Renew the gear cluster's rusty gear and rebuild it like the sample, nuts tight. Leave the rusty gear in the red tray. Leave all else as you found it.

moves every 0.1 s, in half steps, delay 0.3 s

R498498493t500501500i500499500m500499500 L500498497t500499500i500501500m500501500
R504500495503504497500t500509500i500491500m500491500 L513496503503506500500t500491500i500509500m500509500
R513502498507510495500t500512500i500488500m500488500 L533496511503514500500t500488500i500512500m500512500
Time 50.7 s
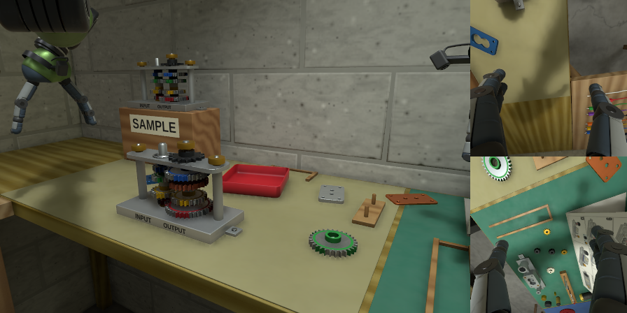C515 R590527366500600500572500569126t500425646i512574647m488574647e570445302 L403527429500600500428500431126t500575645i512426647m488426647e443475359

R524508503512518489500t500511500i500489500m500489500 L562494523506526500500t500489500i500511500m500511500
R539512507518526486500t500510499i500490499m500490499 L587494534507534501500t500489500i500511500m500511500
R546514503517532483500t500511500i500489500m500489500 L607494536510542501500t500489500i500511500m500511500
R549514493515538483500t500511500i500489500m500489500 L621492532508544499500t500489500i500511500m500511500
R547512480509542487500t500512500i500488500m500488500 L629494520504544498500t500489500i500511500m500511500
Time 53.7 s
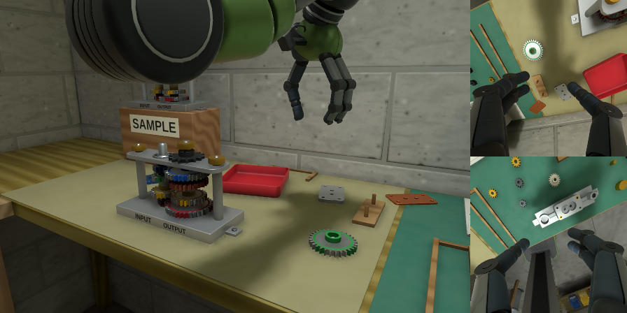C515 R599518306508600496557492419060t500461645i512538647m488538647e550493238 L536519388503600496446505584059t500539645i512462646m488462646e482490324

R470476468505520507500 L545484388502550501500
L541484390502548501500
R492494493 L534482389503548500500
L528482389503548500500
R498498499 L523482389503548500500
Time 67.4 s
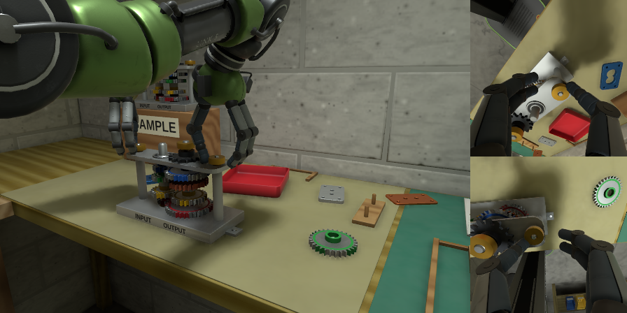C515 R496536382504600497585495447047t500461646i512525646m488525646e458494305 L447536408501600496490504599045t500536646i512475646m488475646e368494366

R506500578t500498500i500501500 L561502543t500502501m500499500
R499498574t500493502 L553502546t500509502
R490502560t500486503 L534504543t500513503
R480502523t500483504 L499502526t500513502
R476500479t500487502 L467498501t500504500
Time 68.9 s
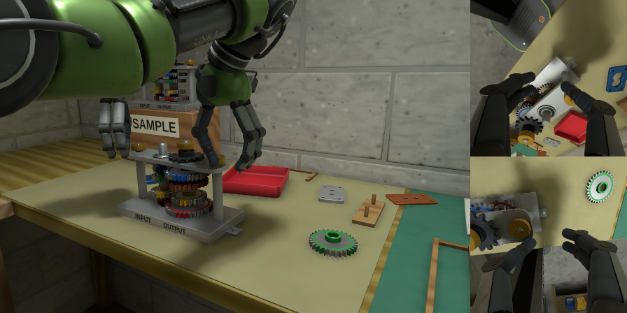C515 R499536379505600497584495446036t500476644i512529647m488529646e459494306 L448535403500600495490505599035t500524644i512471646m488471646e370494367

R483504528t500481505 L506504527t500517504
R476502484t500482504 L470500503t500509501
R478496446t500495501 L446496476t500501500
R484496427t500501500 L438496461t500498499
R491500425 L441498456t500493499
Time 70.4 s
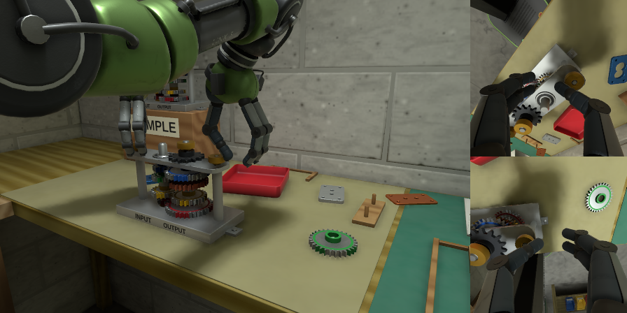C515 R501535387505600497584495446028t500484641i512529647m488529646e463494312 L457535407500600495491505599033t500521644i512471646m488471646e377494369

R483496426t500501500 L438496459t500497500
R491498425t500507499 L441498456t500493499
R502500435t500516499 L453500456t500485498
R514500472t500520498 L493500472t500482498
R521500513t500517498 L528500495
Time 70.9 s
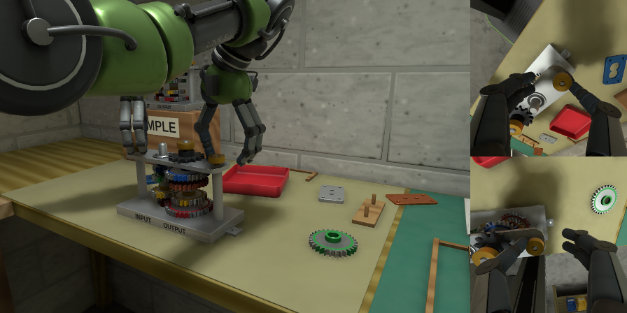C515 R498536386505600498584495446056t500456647i512529647m488529646e460495308 L451536409501600495490505599055t500543647i512471646m488471646e372494368

R520502550t500504499 L552500522t500499500
R513500567t500498500 L559500536t500503501
R506500575t500491502 L558500543t500510502
R497502567t500484504 L544504544t500516504
R485504532t500480505 L507504528t500518504
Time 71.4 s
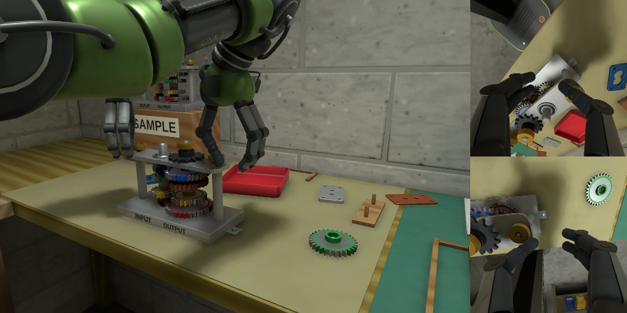C515 R499536380504600497584495446033t500479644i512529647m488529646e459494306 L449536404500600495490505599032t500521643i512471646m488471646e370494367

R477502487t500480504 L472502505t500511502
R478498449t500494501 L446496476t500501500
R484494427t500502499 L437496460t500497499
R491498425t500507499 L441498456t500492499
R500500431t500516498 L452500455t500484498
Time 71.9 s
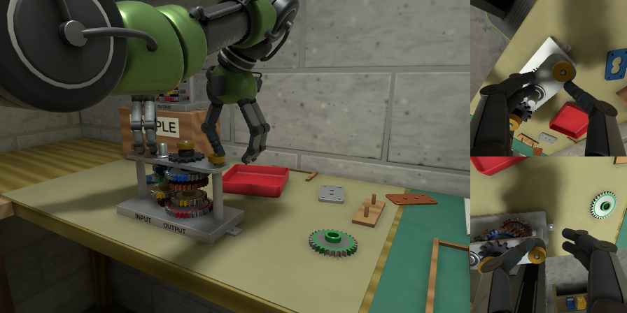C515 R500536390504600496584494446045t500467646i512529647m488529646e463494312 L457536411500600494490506599046t500534646i512471646m488471646e377494369

R507500453t500520498 L474498466t500482498
R510500477t500517498
Rt500504500 L500500497t500499500
Rt500498501 Lt500503501
Rt500495501
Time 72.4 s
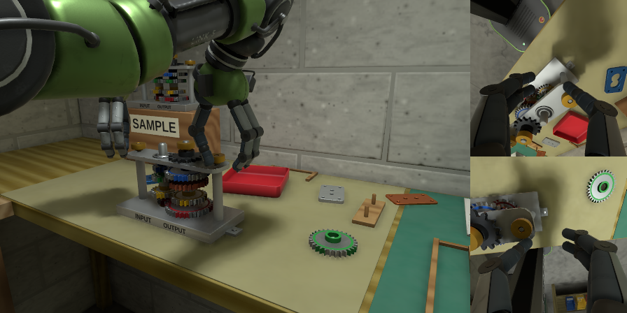C515 R497535377505600498584495446043t500469645i512529647m488529646e456494303 L445535403501600495490505599041t500529645i512471646m488471646e365495366

hold
hold
hold
L500498494
R500500497
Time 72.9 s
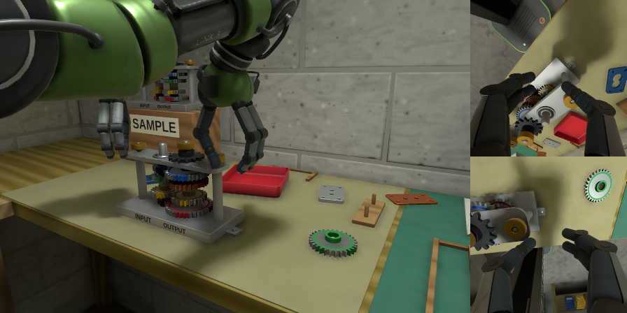C515 R498535377505600497584495446041t500471646i512529647m488529646e456494303 L445535403500600495490505599041t500529646i512471646m488471646e365495365

hold
hold
hold
R504498517 L514500505
R509498535 L533500513
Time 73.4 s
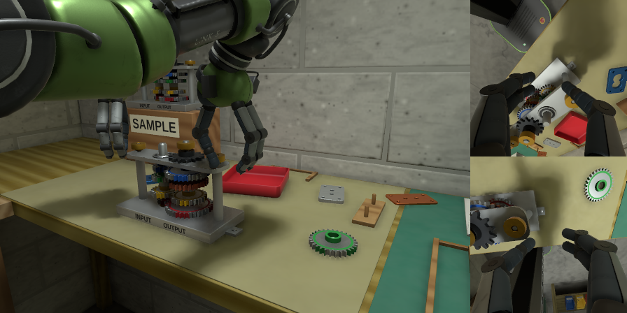C515 R498536376505600497584495446042t500470646i512529647m488529646e456494303 L445535403500600495490505599041t500530646i512471646m488471646e365495365

R512498556 L551500524
R511498566 L560498532
R512498580t500493501 L565500541t500508501
R508504576t500485503 L554504548t500513502
R493506542t500479505 L515506534t500515503
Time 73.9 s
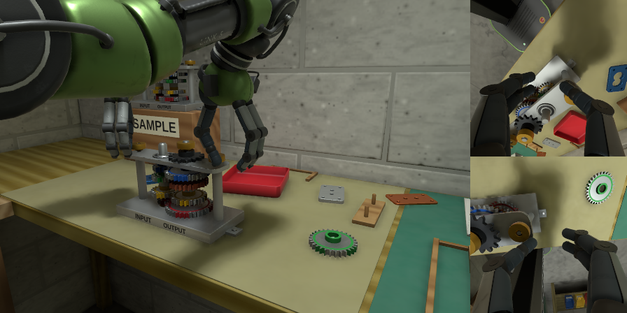C515 R498535379504600496584494447036t500476644i512529647m488529646e459494306 L448535404500600495490505599035t500523644i512471646m488471646e369494367

R477504496t500477505 L472502510t500512502
R474498451t500490501 L442498478t500501500
R480492426t500502499 L435494459t500497499
R489496421t500507499 L440496453t500494499
R501498432t500516499 L455498455t500485499
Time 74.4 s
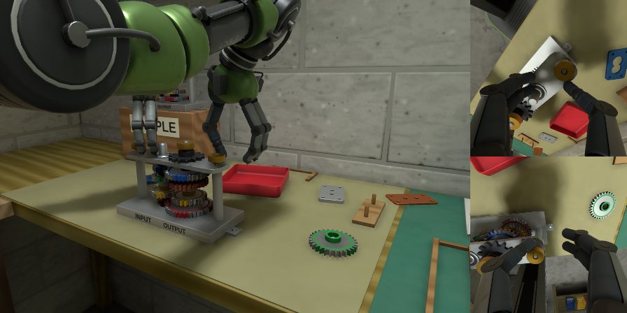C515 R500536390504600496584494446047t500465646i512529647m488529646e461494310 L456536411500600494490506599046t500534646i512471646m488471646e374494368

R515500471t500519498 L495498472t500482498
R521502516t500513498 L530500500t500491499
R519502551t500502500 L551502524t500499500
R511500569t500497501 L557502535t500503501
R505498573t500491502 L555500540t500510502
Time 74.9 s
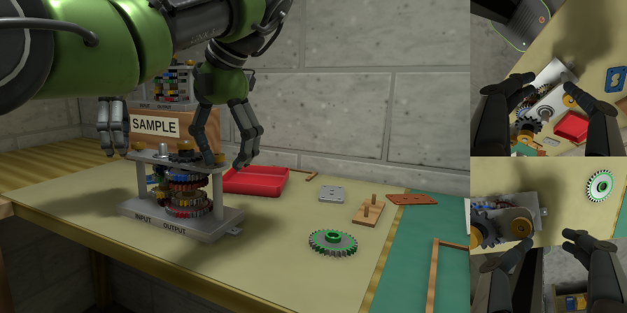C515 R497535377505600498584495446042t500469645i512529647m488529646e456494304 L446535403501600495490505599042t500530645i512471646m488471646e366495366

R497502567t500484503 L542502543t500515503
R486504531t500480504 L507504528t500517503
R477502487t500479504 L472502505t500512502
R477498448t500491501 L446498476t500501500
R483494429t500502500 L438496461t500496500
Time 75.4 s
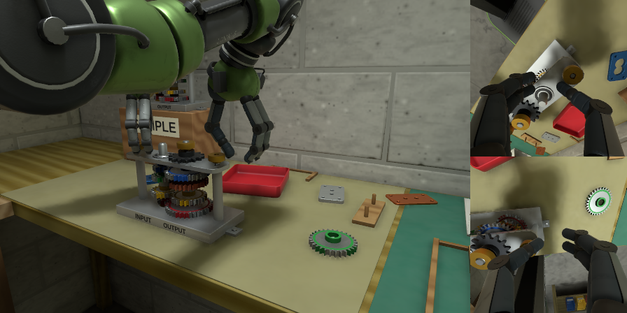C515 R501535388505600497584495446030t500482642i512529647m488529646e463494312 L457535408500600495490505599036t500525644i512471646m488471646e377494369

R491498425t500508499 L441498456t500491499
R502500435t500516499 L453500456t500483499
R515500474t500519498 L493498472t500481498
R521502516t500513498 L528500498
R519502551t500502500 L551502521t500499500
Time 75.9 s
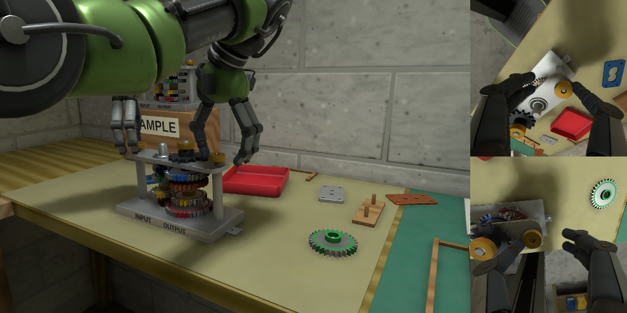C515 R496535382504600497584495446056t500456646i512529647m488529646e458495306 L448535407501600495490505599055t500544646i512471646m488471646e369494367

R511500569t500497501 L557502535t500503500
R503500572t500491502 L556500542t500510502
R495502563t500484504 L542502543t500516503
R485506529t500480504 L507504528t500517504
R476504484t500480503 L472502505
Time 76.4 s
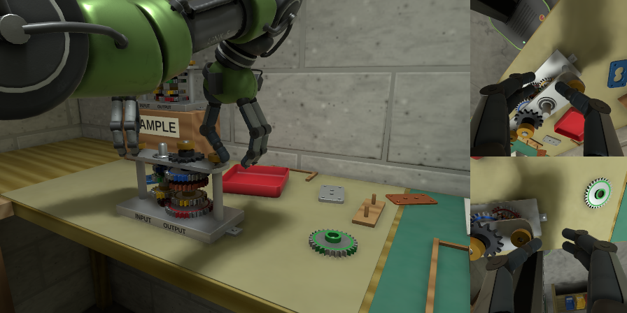C515 R501534384505600497584495446028t500484642i512529647m488529646e462494311 L454534405500600495490505599029t500518642i512471646m488471646e375494368

R480498447t500494501 L446498476t500501500
R484494427t500503500 L439496460t500497499
R493498427t500509499 L442498454t500492499
R502500435t500517498 L455500455t500484498
R514500475t500519498 L494498473t500482498
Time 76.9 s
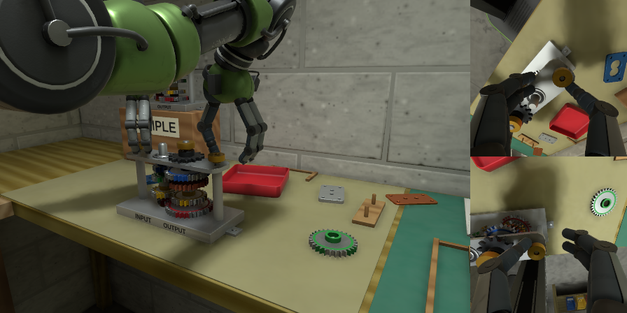C515 R498535388505600497584495446051t500461646i512529647m488529646e461494310 L454535410501600495490505599050t500538647i512471646m488471646e374494368

R521500516 L528500498t500491499
R519502551t500501500 L551502524t500499500
R511500569 L557502535t500503501
R502500574t500491502 L554500545t500510502
R490502569t500485504 L540504548t500515504
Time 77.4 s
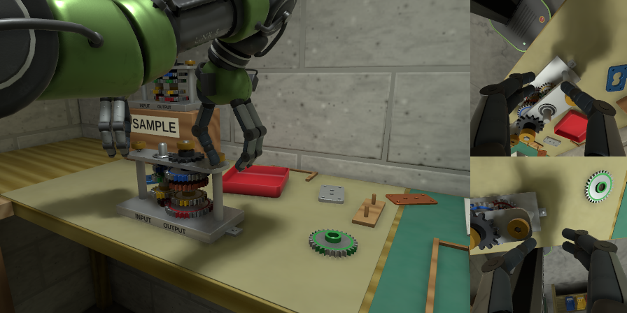C515 R498535378505600498584495446039t500473645i512529647m488529646e458495305 L448535403501600495490505599038t500527645i512471646m488471646e368494366

R474506544502500504500t500480504 L511506545503500500500t500517503
R461504514503500505500t500482504i500498500m500499500 L485502532508500499500t500507501i500501500m500501500
R463498491506500505500t500497500 L471498517t500499500
R468496479506500505500t500504500 L469496508508500499500t500495500
R473498479t500506499 L472498505
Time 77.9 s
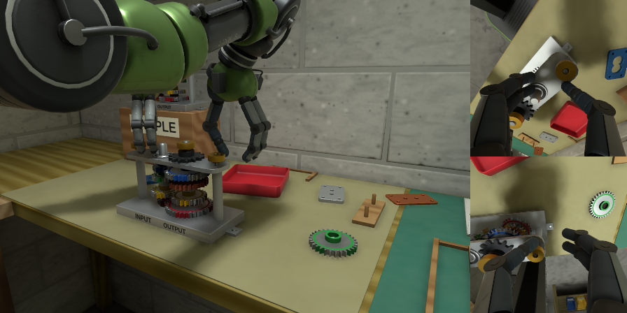C515 R500535391504600497584495446041t500471645i512529647m488529646e464494313 L458535411500600495490505599043t500531646i512471646m488471646e378494370

R479502484 L476502506
R485502492 L483502507
Rt500501500
hold
hold
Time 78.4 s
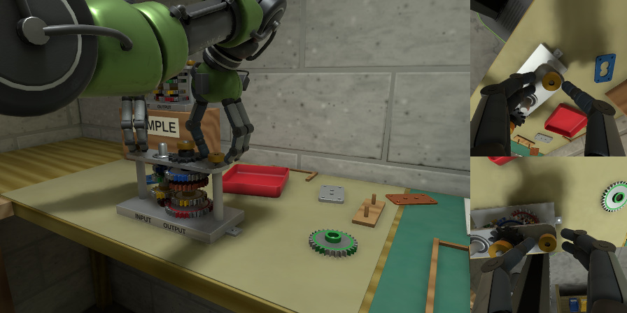C515 R493535389501600500584500446041t500470646i512527647m488528646e460494309 L452535414500600500490500600040t500529646i512472646m488472646e373494368

hold
Rt500508500i500492500m500492500 Lt500491499i500508500m500508500
Rt500512500i500488500m500489500 Lt500487499i500512500m500512500
R498500499m500489500 Lt500489500i500512500m500512500
Rt500505499i500496499m500497499 Lt500492497i500506498m500506498
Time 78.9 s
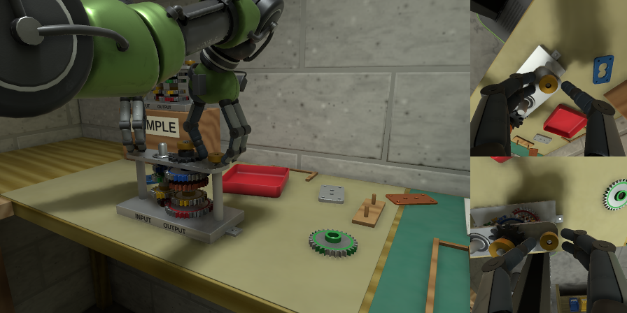C515 R492535388500600500584500446039t500472645i512527647m488528646e460494308 L451535415500600500490500600040t500529646i512472646m488472646e373494368

Rt500516493i500487495m500489496 Lt500481491i500513495m500512495
Rt500528485i500478490m500480491 L498500499t500470483i500522490m500521490
R498496499t500530483i500476489m500477490 L498496499t500470482i500523489m500523489
R500490497t500531482i500472487m500475489 L498492496t500470483i500525488m500524489
R500488497t500531482i500471486m500473488 L498488496m500525488
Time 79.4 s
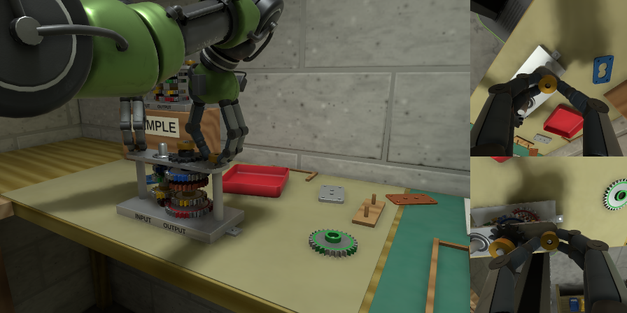C515 R492535388500600500584500446022t500481645i512519647m488519646e460495308 L451535415500600500490500600021t500519645i512481646m488482646e373494368

Ri500470486 Li500526488
hold
hold
hold
hold
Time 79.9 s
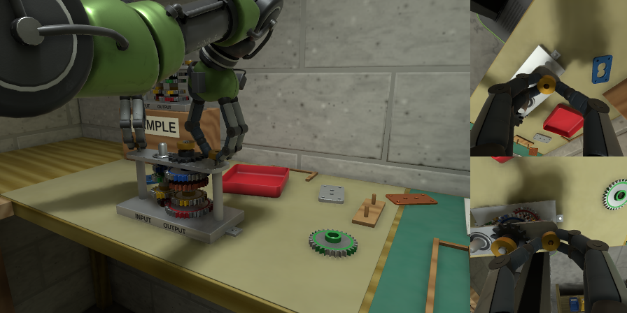C515 R492534388500600500584500446019t500483644i512519646m488519646e460495308 L451534415500600500490500600019t500517643i512481646m488482646e373494368

R498494499 L498494499
R498476496 L498476499500502500500
R498462490500502500500 L493462502500504500500
R498476463500504500500 L471476517500514500500
R496508435500506500500 L447508533500522500500t500472485i500526487
R496546414500508500500 L429548544500526500500
R496574411500508500500 L428576546500526500500
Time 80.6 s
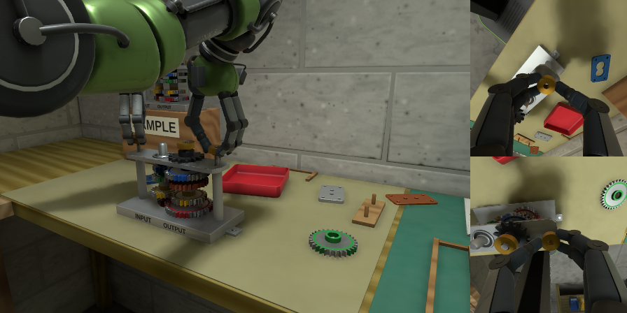C515 R492531388501600500584500446019t500483644i512519646m488519646e460494308 L451531415500600500491500600019t500517643i512481646m488482646e373494368

R495596421 L436596539501522498500
R496610435500504500500 L448608532501518498500
R498616453500504500500 L462616522503514500500
R499614467 L475614516
R499596480 L486596507
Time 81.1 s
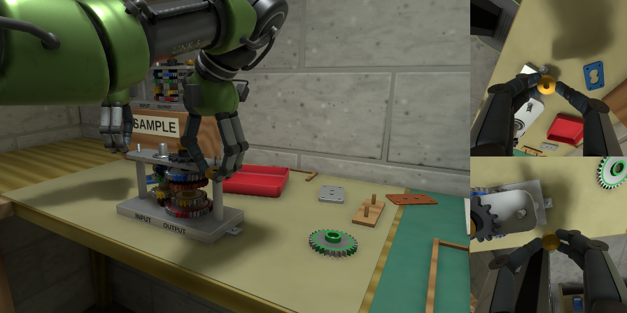C515 R491541373500600500581500442019t500483644i512519646m488519646e451494297 L439541423500600499508501600019t500517643i512481646m488482646e363494364

R499576489 L493574502500502500500
R498554496 L496552499
R497536497 L498536499
R497520497 L498520499
R498508499
